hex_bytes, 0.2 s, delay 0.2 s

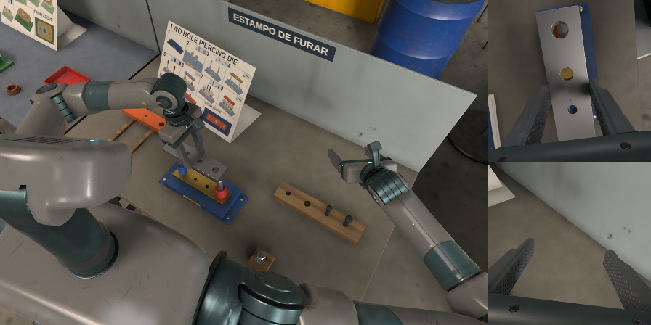R 303 845 600, -7 58 81, 100 0 8, 100. L -161 863 599, 11 99 -7, -55 0 -83, 54. Base. Camera 1051, -1 83 56, 100 1 0

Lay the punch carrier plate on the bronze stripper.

8027FC8008008008003857F880D80E7FB7F37E5B06800800800
